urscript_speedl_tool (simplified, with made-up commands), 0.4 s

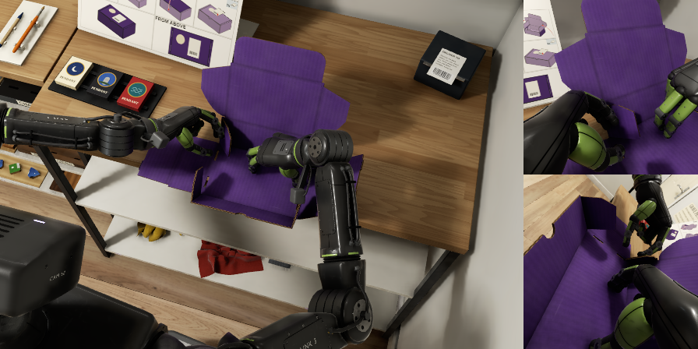R 36 1051 594, 3 99 11, -90 -2 43, 81, tips 14 -2 124, 24 93 126, 7 93 125, -10 41 65, -21 39 59. L -99 1023 658, 61 79 -9, -42 23 -88, 29, tips 15 -24 124, 24 -68 125, 6 -69 126, -10 -40 66, -21 -39 60. Base. Camera 1068, 1 87 49, 100 -1 0

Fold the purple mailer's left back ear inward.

right: speedl(in_tool([0.001, -0.001, -0.001, 0.00, 0.00, 0.00]), a=5)
right: rq_move(48)
right: set_thumb([0.000, 0.000, 0.000])
right: set_index([0.000, 0.000, 0.000])
right: set_middle([0.000, 0.000, 0.000])
right: set_ring([0.000, 0.000, 0.000])
right: set_little([0.000, 0.000, 0.000])
left: speedl(in_tool([0.005, -0.035, 0.083, 0.19, -0.01, 0.14]), a=5)
left: rq_move(175)
left: set_thumb([0.000, 0.000, 0.000])
left: set_index([0.000, 0.000, 0.000])
left: set_middle([0.000, 0.000, 0.000])
left: set_ring([0.000, 0.000, 0.000])
left: set_little([0.000, 0.000, 0.000])
set_base([0.000, 0.000, 0.000])
